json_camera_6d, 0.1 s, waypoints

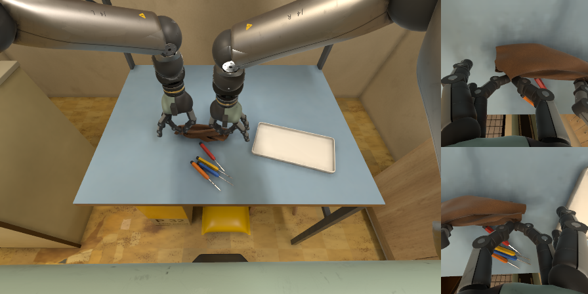R 12 -54 667, -3 49 87, 100 8 -1, 0, tips 0 -9 146, 23 78 145, 0 5 146, -23 78 145. L -125 -61 676, 3 66 75, 100 0 -5, 0, tips 0 3 144, 23 -78 145, 0 -13 145, -23 -78 145. Base. Camera 576, 0 -57 -82
{"right": {"position": [0.012, -0.054, 0.667], "rotation": [0.071, -0.866, 0.496, 0.997, 0.077, -0.008], "gripper": 0.000, "thumb": [0.000, -0.009, 0.146], "index": [0.023, 0.078, 0.145], "middle": [0.000, 0.005, 0.146], "ring": [-0.023, 0.078, 0.145]}, "left": {"position": [-0.125, -0.061, 0.676], "rotation": [0.034, -0.748, 0.663, 0.999, 0.003, -0.048], "gripper": 0.000, "thumb": [0.000, 0.003, 0.144], "index": [0.023, -0.078, 0.145], "middle": [0.000, -0.013, 0.145], "ring": [-0.023, -0.078, 0.145]}, "base": [0.000, 0.000, 0.000]}

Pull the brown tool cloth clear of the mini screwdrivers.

{"right": {"position": [0.014, -0.089, 0.645], "rotation": [0.079, -0.863, 0.499, 0.996, 0.084, -0.013], "gripper": 0.000, "thumb": [0.000, 0.020, 0.128], "index": [0.023, 0.078, 0.145], "middle": [0.000, -0.032, 0.118], "ring": [-0.023, 0.078, 0.145]}, "left": {"position": [-0.124, -0.094, 0.650], "rotation": [0.035, -0.799, 0.601, 0.999, 0.002, -0.054], "gripper": 0.000, "thumb": [0.000, -0.020, 0.129], "index": [0.023, -0.077, 0.145], "middle": [0.000, 0.022, 0.123], "ring": [-0.023, -0.078, 0.145]}, "base": [0.001, 0.001, 0.000]}
